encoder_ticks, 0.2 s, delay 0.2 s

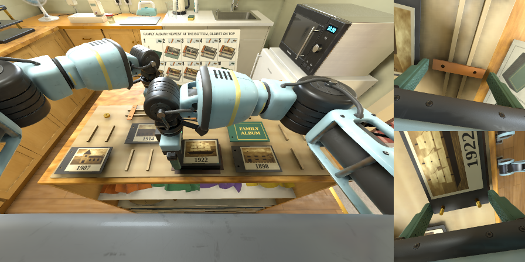R joints 113 3 -88 97 -92 94 3, 401 62 52, -1 -4 -100, -100 -1 1, 99. L joints 121 22 -104 67 -81 81 -46, 623 165 39, 1 0 -100, 100 1 1, 106. Torso joints 417. Base. Head 0 52. Camera 184 0 436, 62 0 -79, 0 -100 0
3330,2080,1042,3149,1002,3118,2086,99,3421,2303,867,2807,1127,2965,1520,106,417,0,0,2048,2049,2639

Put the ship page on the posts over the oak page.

3320,2080,1032,3148,991,3109,2079,94,3412,2302,865,2805,1122,2957,1519,106,417,0,0,2048,2047,2638
